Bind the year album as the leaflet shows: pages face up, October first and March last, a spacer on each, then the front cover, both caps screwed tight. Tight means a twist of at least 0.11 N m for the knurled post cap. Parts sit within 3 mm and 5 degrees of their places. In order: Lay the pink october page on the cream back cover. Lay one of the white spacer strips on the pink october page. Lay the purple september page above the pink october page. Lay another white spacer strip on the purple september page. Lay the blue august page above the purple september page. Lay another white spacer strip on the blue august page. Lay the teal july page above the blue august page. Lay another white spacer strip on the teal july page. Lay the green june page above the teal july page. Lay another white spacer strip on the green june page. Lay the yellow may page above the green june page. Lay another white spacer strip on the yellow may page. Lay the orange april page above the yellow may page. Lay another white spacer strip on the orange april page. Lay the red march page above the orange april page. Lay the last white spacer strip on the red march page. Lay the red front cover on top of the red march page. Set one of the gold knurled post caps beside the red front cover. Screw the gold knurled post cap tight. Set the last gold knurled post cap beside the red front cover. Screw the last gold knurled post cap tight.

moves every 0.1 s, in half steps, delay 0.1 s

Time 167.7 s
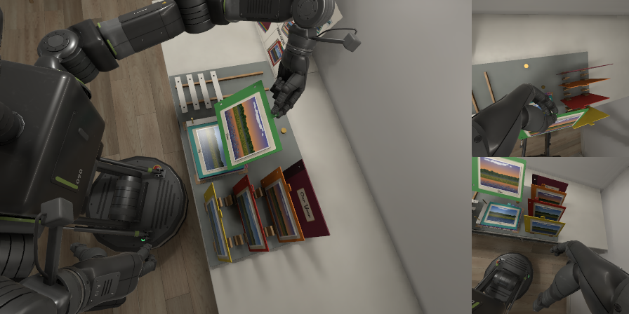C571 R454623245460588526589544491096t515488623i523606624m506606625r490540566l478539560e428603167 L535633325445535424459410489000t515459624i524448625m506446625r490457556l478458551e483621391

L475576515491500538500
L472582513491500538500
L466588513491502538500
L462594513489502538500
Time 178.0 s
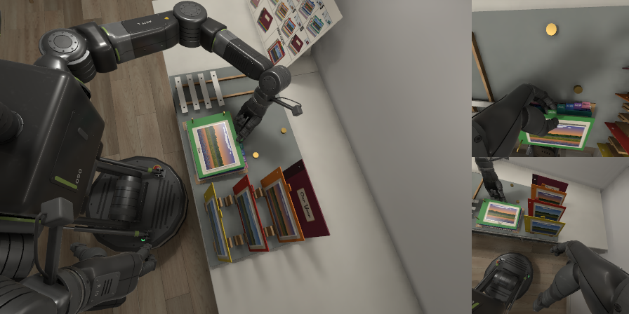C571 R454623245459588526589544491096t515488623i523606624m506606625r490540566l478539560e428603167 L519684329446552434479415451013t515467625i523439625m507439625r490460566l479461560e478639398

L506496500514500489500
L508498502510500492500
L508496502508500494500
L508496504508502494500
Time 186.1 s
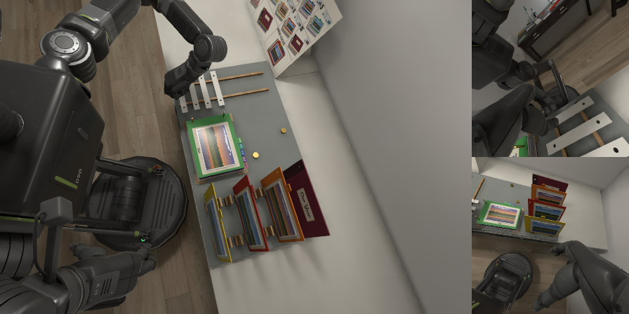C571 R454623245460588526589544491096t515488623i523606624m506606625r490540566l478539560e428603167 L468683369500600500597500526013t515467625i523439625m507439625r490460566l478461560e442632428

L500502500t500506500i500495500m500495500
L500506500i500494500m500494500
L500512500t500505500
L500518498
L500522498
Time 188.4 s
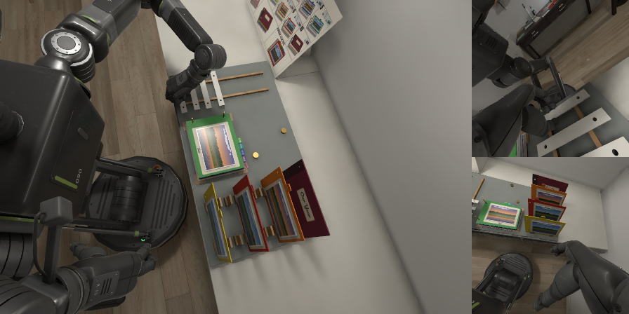C571 R454623245460588526589544491096t515488623i523606624m506606625r490540566l478539560e428603167 L468691369500600500597500526016t515468624i524436625m506436626r490460563l479461557e443635428

L500496498r500500497l500500498
L500492498r500500497l500500498
L502484498500498500500
L506476496500492500500
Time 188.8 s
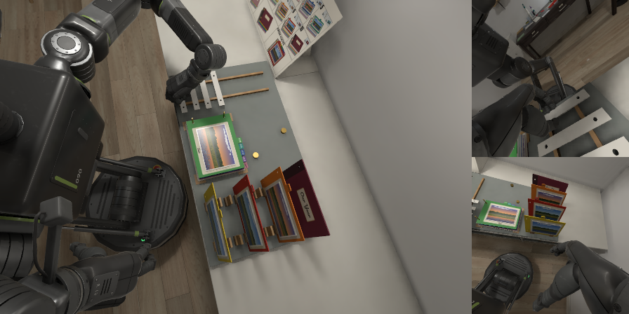C571 R454623245460588526589544491096t515488623i523606624m506606625r490540566l478539560e428603167 L468690369500600500597500526016t515468624i523437625m507437625r490460559l479460554e443634428

L510468492500482500500r500499499l500499498
L516464487500474500500
L519462485500468500500
L523464483500464500500r499499499l500499499
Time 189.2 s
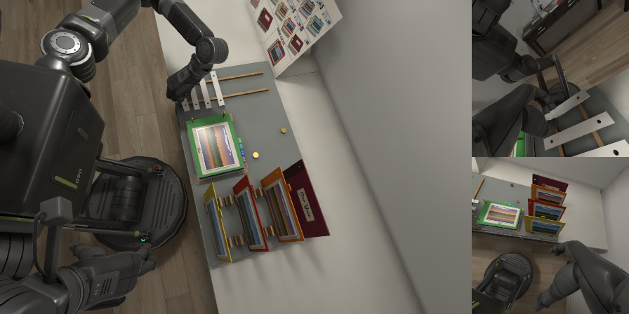C571 R454623245460588526589544491096t515488623i523606624m506606625r490540566l478539560e428603167 L470684367500600500592500539016t515468624i523437625m507437625r490459558l478459552e443633428

L525464481500462500500
L523464481500460500500
L523468481500460500500r500498499
L523472481500460500500
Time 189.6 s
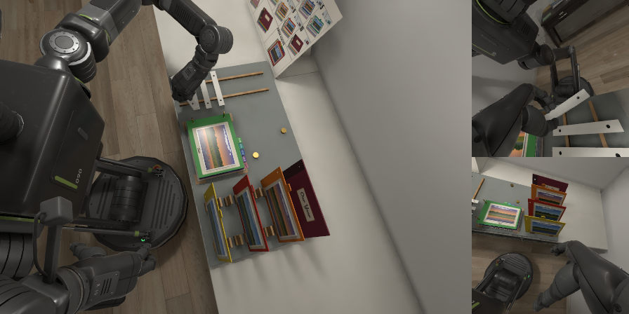C571 R454623245460588526589544491096t515488623i523606624m506606625r490540566l478539560e428603167 L475677364500600500578500562016t515468624i523437625m507437625r490458557l478458551e442632428

L525480481500462500500
L525486481500462500500
L523492481500460498500
L523494481500460498500
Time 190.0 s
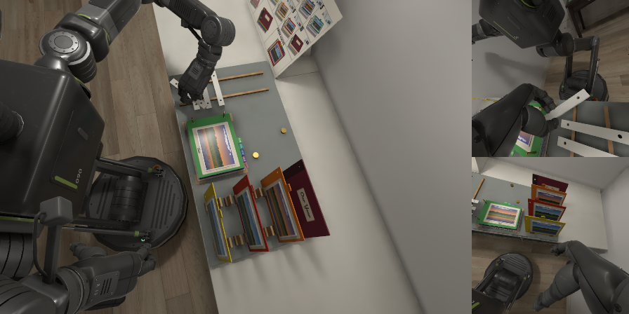C571 R454623245460588526589544491096t515488623i523606624m506606625r490540566l478539560e428603167 L480673360499600500558500581016t515468624i523437625m507437625r490457556l478458551e442631428

L523496481498460500500
L523498481498462500500e494492502
L523498481500460500500
L523498481500460498500
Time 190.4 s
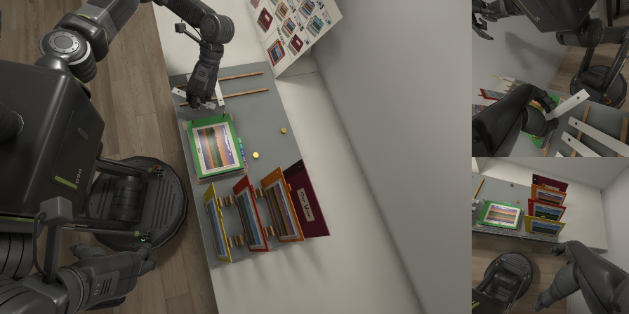C571 R454623245460588526589544491096t515488623i523606624m506606625r490540566l478539560e428603167 L485673356500600500533500594016t515468624i523437625m507437625r490457556l478458551e441630429

L523500481500460498500
L523504481500462498500
L523506481500462500500
L523510481500462500500
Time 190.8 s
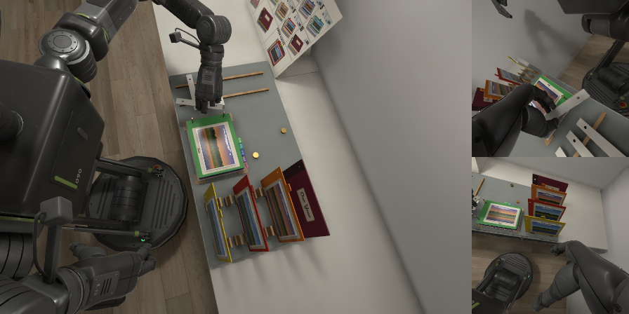C571 R454623245460588526589544491096t515488623i523606624m506606625r490540566l478539560e428603167 L490673352500600500506500600016t515468624i523437625m507437625r490457556l478458551e440630429

L523510481500462500500
L519508483500466498500
L514506487500474498500
L510504492498482498500
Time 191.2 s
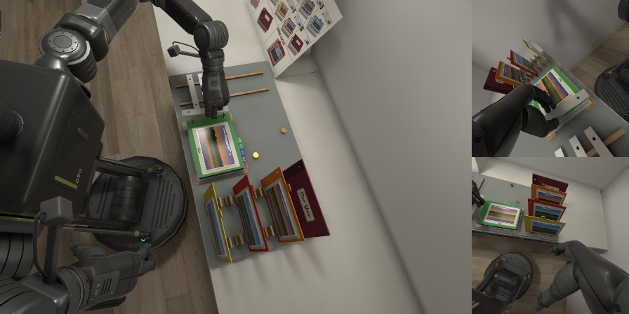C571 R454623245460588526589544491096t515488623i523606624m506606625r490540566l478539560e428603167 L495675349500600500481500598016t515468624i523437625m507437625r490457556l478458551e440631429

L506502494498490500500
L502500498500496500500
hold
hold
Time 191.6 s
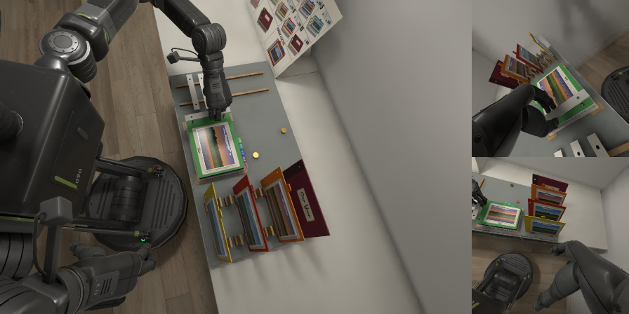C571 R454623245460588526589544491096t515488623i523606624m506606625r490540566l478539560e428603167 L496676348500600500474500597016t515468624i523437625m507437625r490457556l478458551e440631429

hold
L500500500
L500502500498502500500
L500502500496502500500
L500502500
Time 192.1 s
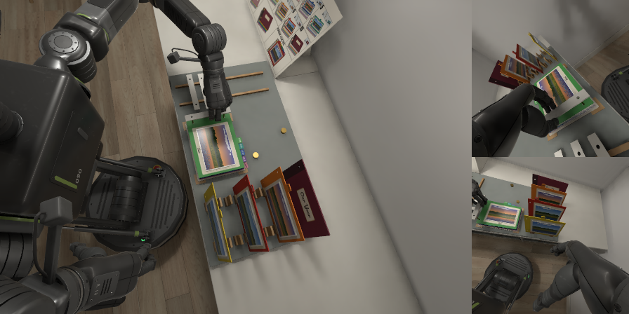C571 R454623245460588526589544491096t515488623i523606624m506606625r490540566l478539560e428603167 L496677348500600498475502597016t515468624i523437625m507437625r490457556l478458551e440631429

L500502500498502500500
hold
L500500500
hold
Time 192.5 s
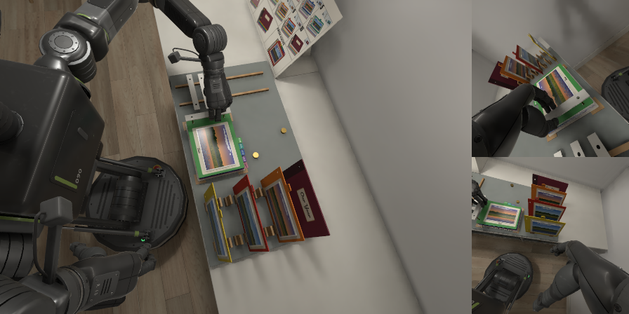C571 R454623245460588526589544491096t515488623i523606624m506606625r490540566l478539560e428603167 L496677348500600498476502597016t515468624i523437625m507437625r490457556l478458551e440631429

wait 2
L500500500
L500502500
L500504498
L500504498
L498506500
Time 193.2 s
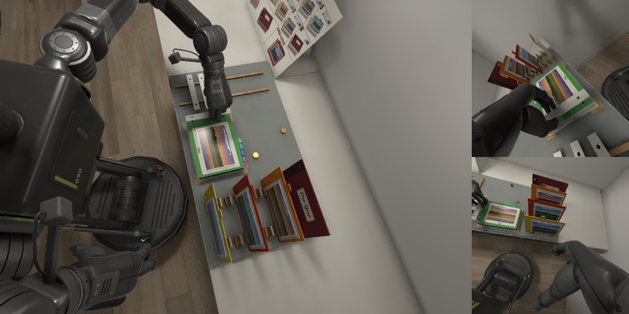C571 R454623245460588526589544491096t515488623i523606624m506606625r490540566l478539560e428603167 L496678348500600498476502597016t515468624i523437625m507437625r490457556l478458551e440631429

L498506500
hold
L500502498
hold
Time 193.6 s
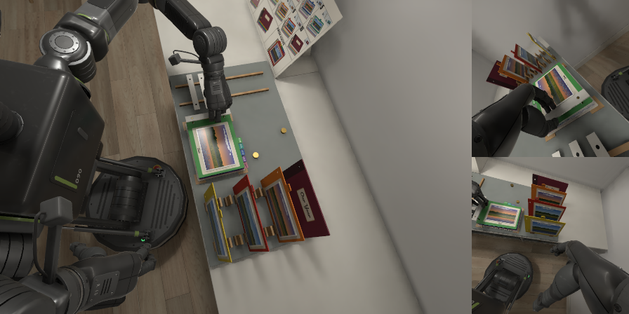C571 R454623245460588526589544491096t515488623i523606624m506606625r490540566l478539560e428603167 L496679348500600498476502597016t515468624i523437625m507437625r490457556l478458551e440632429

L500500500
Lt499493499i500504499
hold
hold
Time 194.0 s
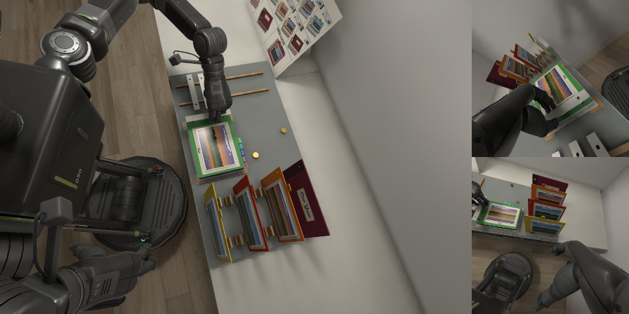C571 R454623245460588526589544491096t515488623i523606624m506606625r490540566l478539560e428603167 L496679348500600498476502597016t515468625i524437625m507437625r490457556l478458551e440632429

hold
L500502500
L500504500
L498510500502500500500
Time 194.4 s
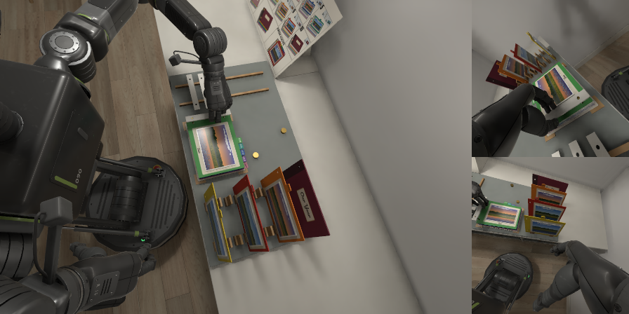C571 R454623245460588526589544491096t515488623i523606624m506606625r490540566l478539560e428603167 L496680348500600498476502597016t515468625i524437625m507437625r490457556l478458551e440632429

L498514498
L498516498502500500500
L500514498502498498500
L500512500
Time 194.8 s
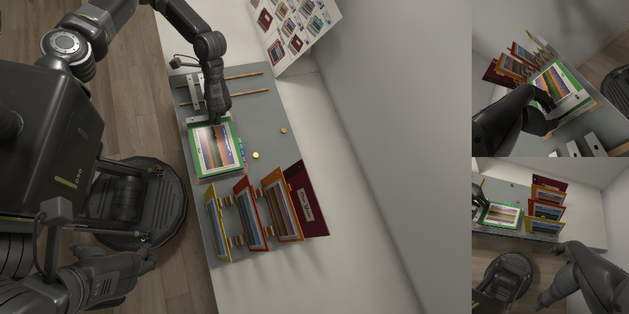C571 R454623245460588526589544491096t515488623i523606624m506606625r490540566l478539560e428603167 L496683348500600499475501597016t514468625i524437625m507437625r490457556l478458551e440632429

L500508500t500492497
hold
hold
hold
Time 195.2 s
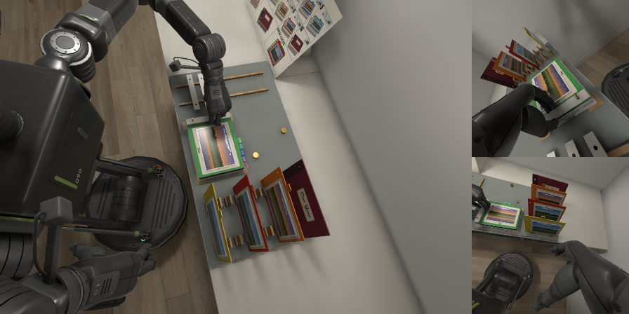C571 R454623245460588526589544491096t515488623i523606624m506606625r490540566l478539560e428603167 L496684348501600499475501597016t514468624i524437625m507437625r490457556l478458551e440633429

L498500500t501494499i500502499m500503499
Lt500498500i500501500m500501500
Lt500501500i500499500m500499500
Lt500501500i500499500m500499500
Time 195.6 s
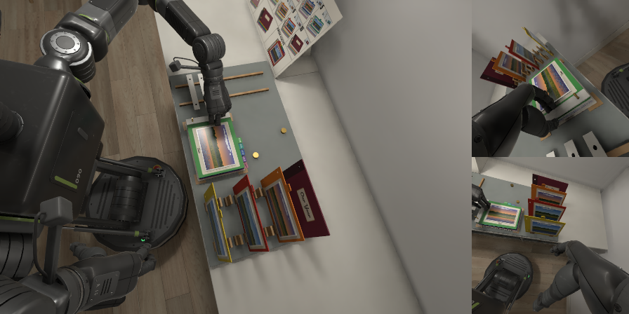C571 R454623245460588526589544491096t515488623i523606624m506606625r490540566l478539560e428603167 L496685348501600499475501597018t515469625i524436625m507436626r490457556l478458551e440633429

L500488498t500502500i500498500m500498500
L500474496500498502500t500502500i500497500m500497500
L504458490498494502500t500503500
L505450482496488502500i500499500r500502503l500501504
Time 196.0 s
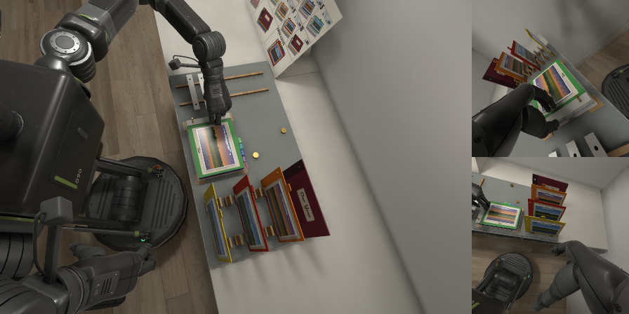C571 R454623245460588526589544491096t515488623i523606624m506606625r490540566l478539560e428603167 L496680347500600499473501596024t515472625i524433625m507433625r490457556l478458551e441632429

L509444470494480502500r500501503l500501503e518486493
L512448459492474504500r500502506l501502506
L516452451488468506500r500501505
L516458447486464507500r500500503l500500503
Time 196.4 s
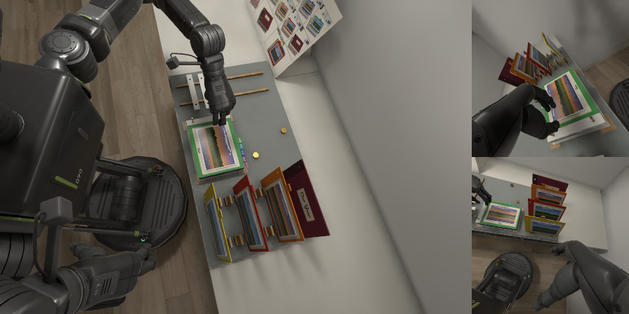C571 R454623245460588526589544491096t515488623i523606624m506606625r490540566l478539560e428603167 L499670339498600493457505590025t515473625i524433625m507433625r490459563l479461557e445630427

L516460445486462507500r500500502l500500502
L516460445488462506500r500500502
L514460443488462506500
L514460443486462507500
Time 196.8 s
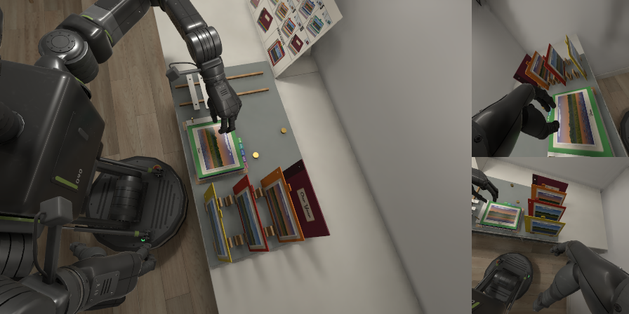C571 R454623245460588526589544491096t515488623i523606624m506606625r490540566l478539560e428603167 L502662328496599484434510575025t515473625i524433625m507433625r490459565l478461559e453629423

L516460445486462507500r500501501
L516460445486464507500
L514460445486464505500
L514462445488462506500
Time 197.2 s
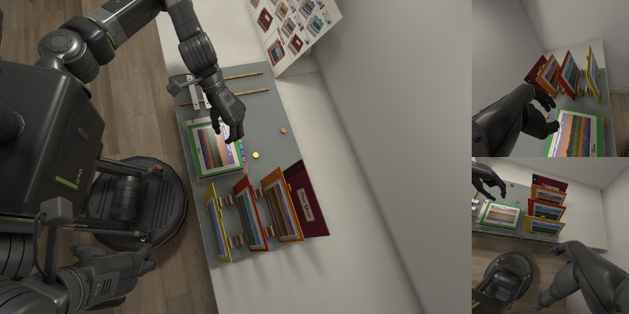C571 R454623245460588526589544491096t515488623i523606624m506606625r490540566l478539560e428603167 L505654316497596473417513554025t515473625i524433625m507433625r490460566l478461559e463627416

L514462445488462506500
L514462445486462507500e552476446
L512462444486462507500e552472440
L510464442488462506500
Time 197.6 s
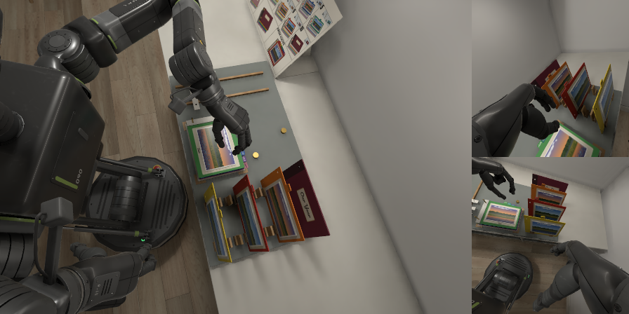C571 R454623245460588526589544491096t515488623i523606624m506606625r490540566l478539560e428603167 L509646304501594465405512529025t515473625i524433625m507433625r490460566l478461559e474623406

L504472436488462506500
L497478428486464505500
L487486418486464505500
L481492411488462506500e552476386
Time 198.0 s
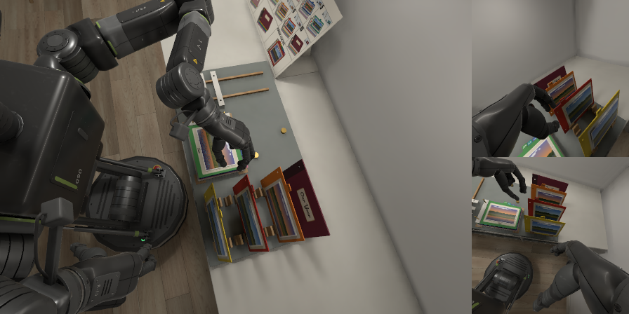C571 R454623245459588526589544491096t515488623i523606624m506606625r490540566l478539560e428603167 L509642289507590457400509503025t515473625i524433625m507433625r490460566l478461559e485619388

L479500409488464506500e541474378
L479506409488468504500
L481512421490474504500
L486520435494482504500
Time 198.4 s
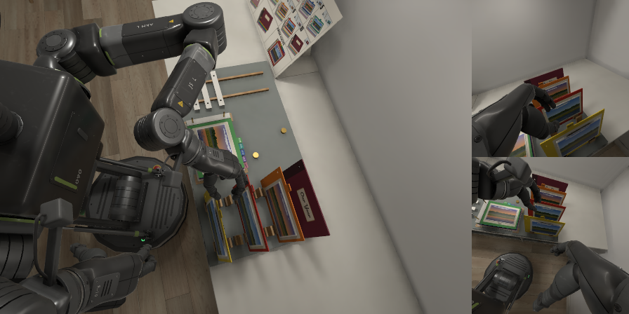C571 R454623245459588526589544491096t515488623i523606624m506606625r490540566l478539560e428603167 L505643271514587453402505480025t515473625i524433625m507433625r490460566l478461559e492616364

L492520454496488502500
L497518472
L500510490
L498502498
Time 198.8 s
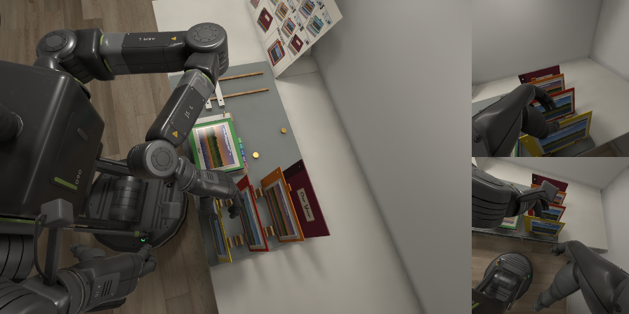C571 R454623245459588526589544491096t515488623i523606624m506606625r490540566l478539560e428602167 L504647263515587453403503474025t515473625i524433625m507433625r490460566l478461559e493618355

hold
hold
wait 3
L498496504
hold
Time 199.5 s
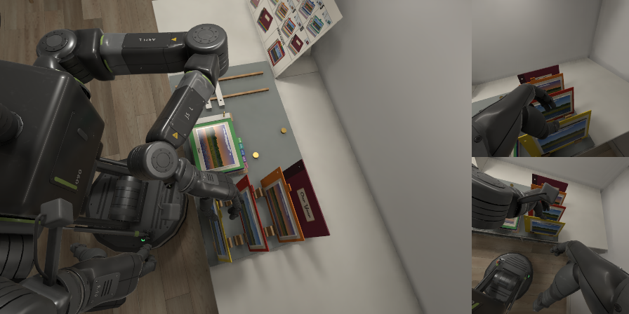C571 R454623245459588526589544491096t515488623i523606624m506606625r490540566l478539560e428602167 L504647263515587453403503475025t515473625i524433625m507433625r490460566l478461559e493618355

L498498504
hold
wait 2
L496502502t500494500i500505500m500505500
L496506502
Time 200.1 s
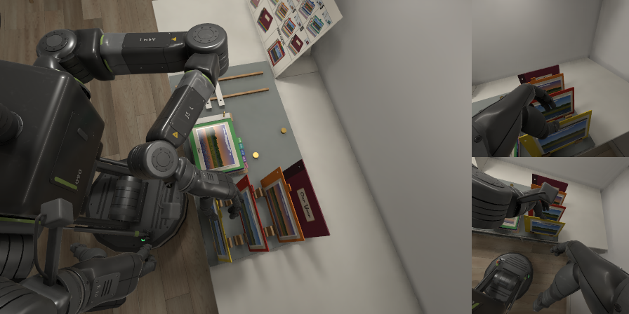C571 R454623245459588526589544491096t515488623i523606624m506606625r490540566l478539560e428602167 L504647264515587453403503475023t515472625i524435625m507434625r490460566l478461559e493618355

L496512502i500505500m500505500
L496516502t501495498m499503499r500500499
L494520502t500499500i500501500m500501500r500499500
L494518502t500501500
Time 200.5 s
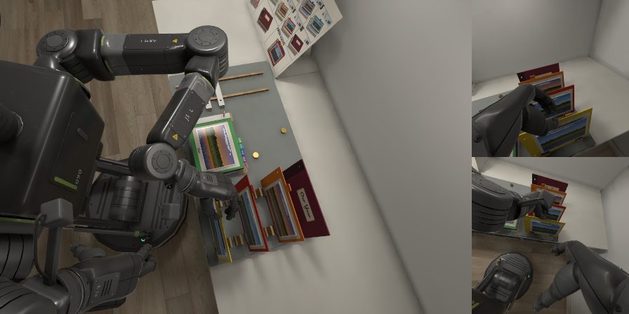C571 R454623245459588526589544491096t515488623i523606624m506606625r490540566l478539560e428602167 L504651264515587453403503475011t515465624i524439625m506439625r490460566l478461559e493620355

L494514502498500502500
L494510504498500504500e500502502
L494506504498500506500
L494502504498500506500
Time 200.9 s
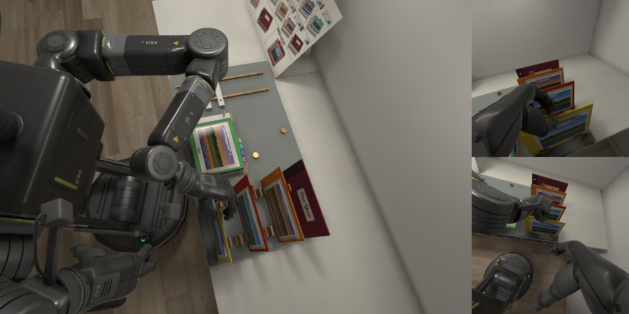C571 R454623245459588526589544491096t515488623i523606624m506606625r490540566l478539560e428603167 L503653264513587452403501475013t515467624i524439625m507439625r490459566l478461559e493621356

L494500504498500508500
L494500506498500510500
L494500506496500510500
L494500506496500508500
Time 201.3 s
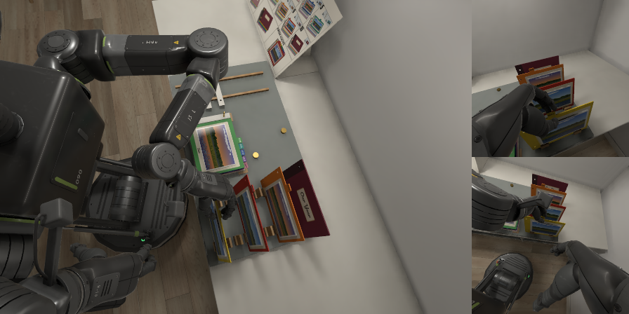C571 R454623245460588526589544491096t515488623i523606624m506606625r490540566l478539560e428603167 L502654264508587450403494475013t515467624i524439625m507439625r490459566l478461559e493622357

L494500504496500508500
L494500504498500508500
L494500504498500508500
hold
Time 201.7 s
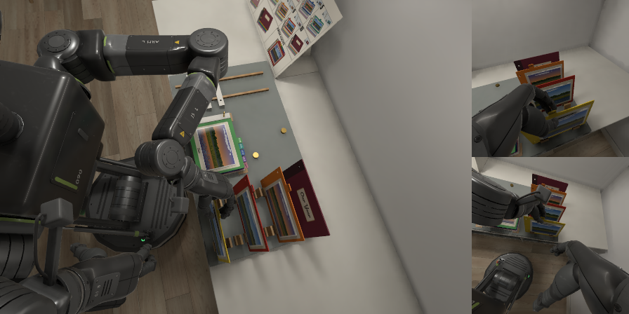C571 R454623245459588526589544491096t515488623i523606624m506606625r490540566l478539560e428603167 L501654265503586449404488475013t515467624i524439625m507439625r490459566l478461559e493624358

hold
hold
Lt500495500i500505500m500505500
L500498504
L502498504t500495500i500505500m500506500
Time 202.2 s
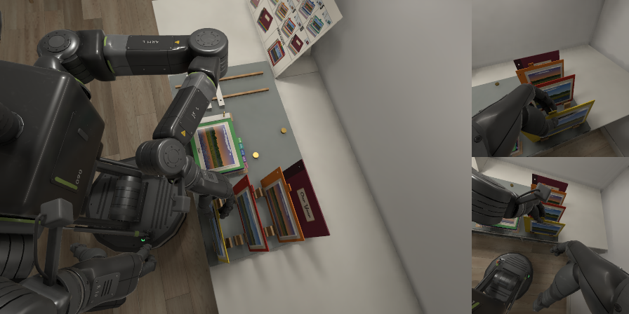C571 R454623245459588526589544491096t515488623i523606624m506606625r490540566l478539560e428603167 L501654265502586449404488475007t515464624i524443626m507442626r490459566l478461559e493624359

L502498504t500496500i500506500m500506500
Lt500496500i500506500m500506500
L500498502t500496500m499501499
Lt500496498i499503498m499503498
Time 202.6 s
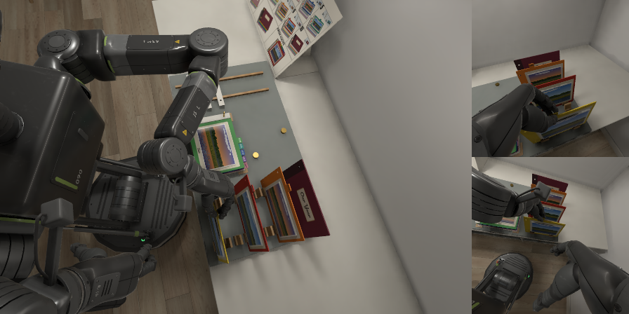C571 R454623245459588526589544491096t515488623i523606624m506606625r490540566l478539560e428603167 L501654265502586449404488475000t515461625i525447626m507446626r490459566l478461559e493624359

Lt501489495i498506497m499506496r500500497l501500498
Lt502482492i497509496m499509495
Lt502482493m499509496r500500497l501500497
L498490504r500500497
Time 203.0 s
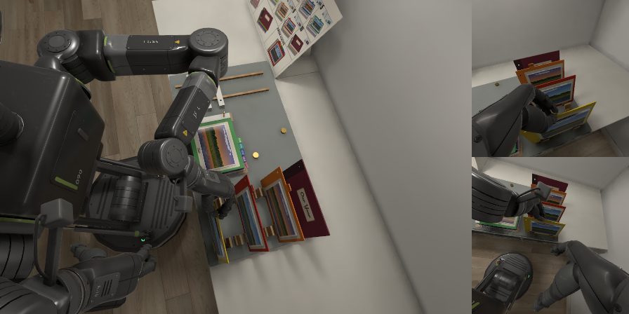C571 R454623245459588526589544491096t515488623i523606624m506606625r490540566l478539560e428603167 L502654265502586449404488475000t515460624i524448625m506447625r490459563l479461557e493624359

L500478504r500500497l500500498
L502460508r500500497l500500498
L503448514r500500497l500499498
L499442530e495468524
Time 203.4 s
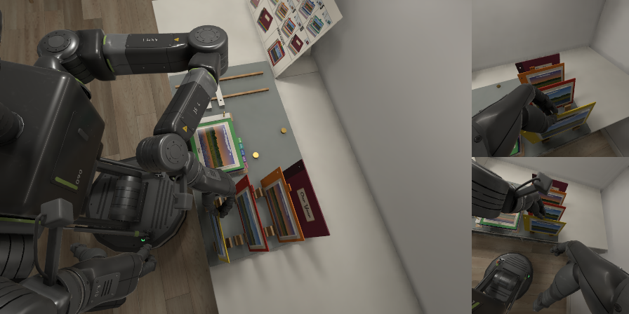C571 R454623245460588526589544491096t515488623i523606624m506606625r490540566l478539560e428603167 L502648266502586449404488475000t514460624i524448625m506448625r490460560l479460554e493621360

L494442550r500499497l500499498e492468542
L485448575e486476565
L481456591500500502500e481484581
L486462595498500506500r499499499l500499499
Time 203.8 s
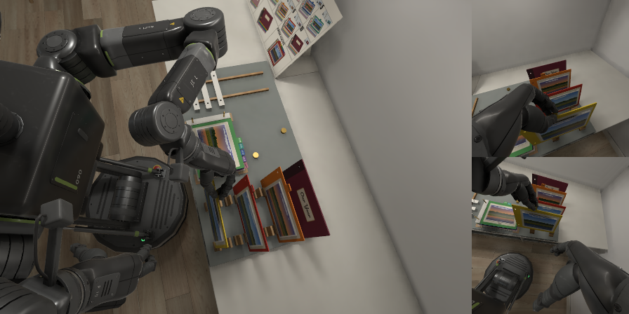C571 R454623245459588526589544491096t515488623i523606624m506606625r490540566l478539560e428602167 L500638280502586449404487475000t514460624i524448625m506448625r490459557l479459552e490616372

L493466590496500512500
L507468582495500518500
L521472569493502526500
L532476559491502532500
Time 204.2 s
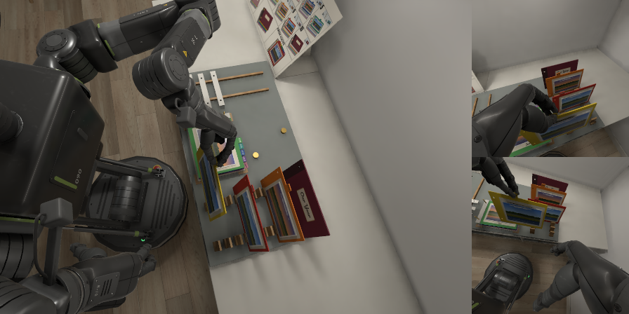C571 R454623245460588526589544491096t515488623i523606624m506606625r490540566l478539560e428603167 L501632296492584446406475476000t514460624i524448625m506448625r490458556l478458551e485617388

L540480551489502536500
L542486546489502538500
L540494545489502538500
L536502545489500536500
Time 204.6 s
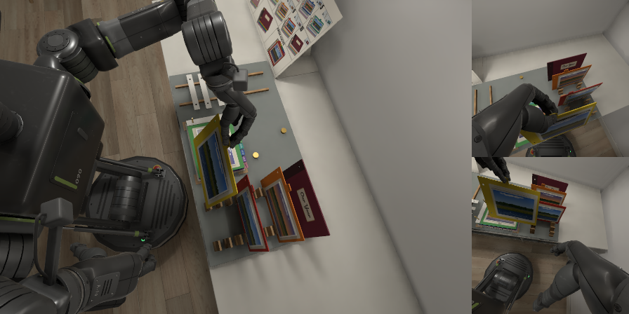C571 R454623245460588526589544491096t515488623i523606624m506606625r490540566l478539560e428603167 L508628305470574440416450480000t514460624i524448625m506448625r490458556l478458551e482621394

L534512545489500536500
L532520545489500536500
L530526543489502538500
L526532541487502539500
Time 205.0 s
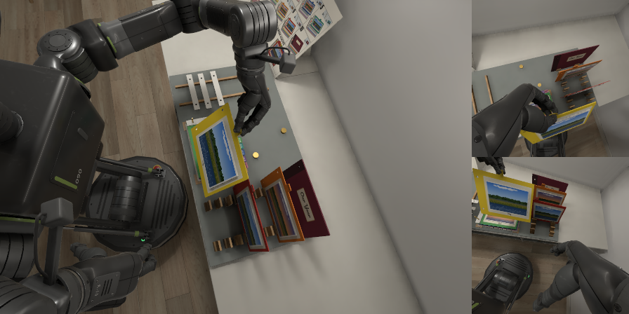C571 R454623245460588526589544491096t515488623i523606624m506606625r490540566l478539560e428603167 L515632314452559435433428485000t514460624i524448625m506448625r490458556l478458551e481626396

L523536539489502538500
L519544537489500536500
L515548535489502536500
L511554538489502538500
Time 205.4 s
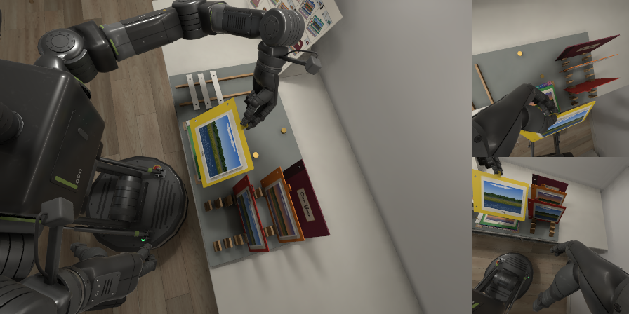C571 R454623245459588526589544491096t515488623i523606624m506606625r490540566l478539560e428603167 L519640322438539432454411492000t514460624i524448625m506448625r490458556l478458551e480633396

L509558536489502538500e498528498
L503566534489502538500e496522502
L501572534489500538500e496524502
L497576532489500536500e496536496
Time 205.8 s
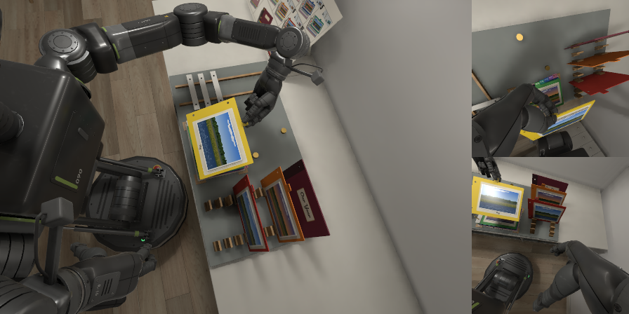C571 R454623245460588526589544491096t515488623i523606624m506606625r490540566l478539560e428603167 L520652329429515431480402499000t514460624i524448625m506448625r490458556l478458551e480638396

L493580530489502536500e498544488
L491576526489502534500
L493564522491502528500
L493546516495500520500
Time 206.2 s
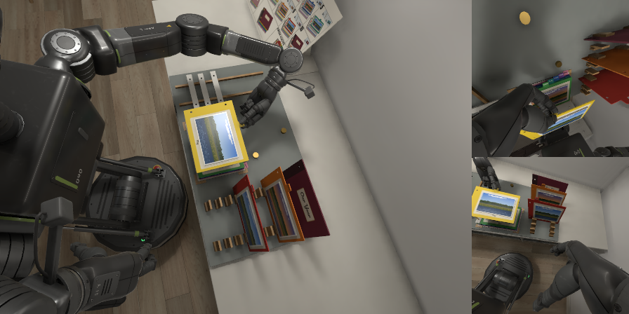C571 R454623245460588526589544491096t515488623i523606624m506606625r490540566l478539560e428603167 L519667334428492431504400507000t514460624i524448625m506448625r490458556l478458551e479647393

L494530508497500514500
L496512504
hold
Lt501483493i498509496m500508496r500499499
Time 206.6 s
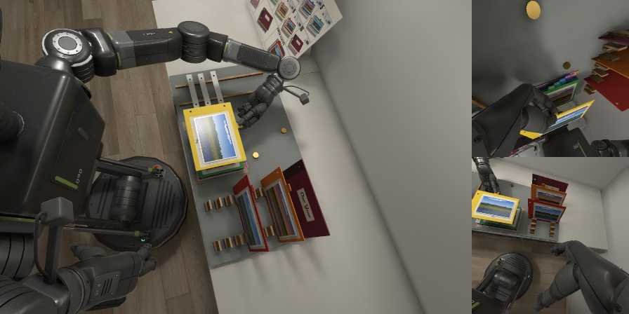C571 R454623245459588526589544491096t515488623i523606624m506606625r490540566l478539560e428603167 L519671335429487431511401508000t514460624i524448625m506448625r490458556l478458551e479649392

L498498500
hold
hold
hold
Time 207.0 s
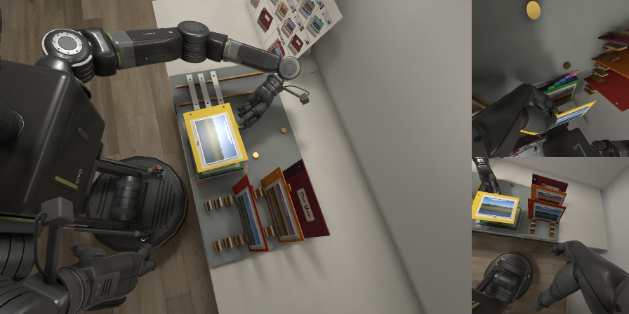C571 R454623245459588526589544491096t515488623i523606624m506606625r490540566l478539560e428603167 L519671335429487431510401508000t514460624i524449625m506448625r490457556l478458551e479649392

L498498500
hold
hold
L498504498500502502500
L500510498502504502500e508494490
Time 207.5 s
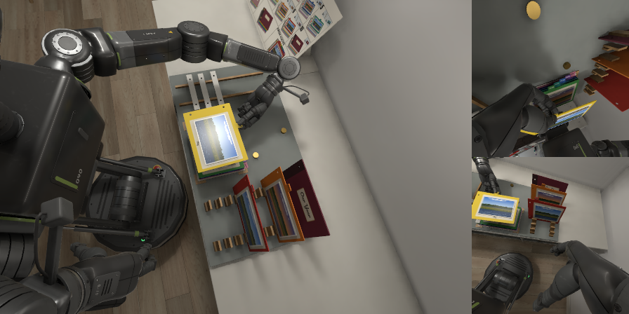C571 R454623245459588526589544491096t515488623i523606624m506606625r490540566l478539560e428603167 L518672335428487431511401508000t514460624i524449625m506448625r490457556l478458551e480650392

L500518498504504502500e510490488
L502520500504502502500e509492486
L500520500502502502500e507498486
L498518500e506502490
